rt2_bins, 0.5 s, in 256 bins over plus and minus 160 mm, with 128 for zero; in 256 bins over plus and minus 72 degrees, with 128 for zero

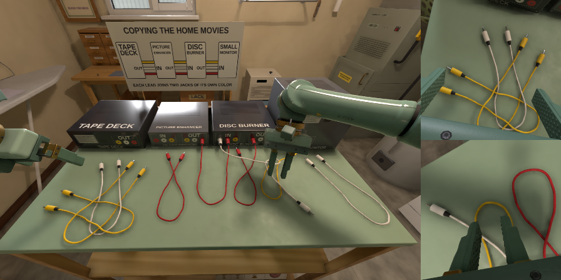R 465 -193 74, -43 12 -90, 27 96 1, 26. L 426 366 171, 43 -1 -90, -1 -100 1, 110. Base. Head 0 41. Camera 179 0 452, 75 0 -66, 0 -100 0

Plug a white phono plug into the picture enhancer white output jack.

0 106 102 129 128 128 184 196 128 128 128 128 128 128 0 128 128 128 128 128
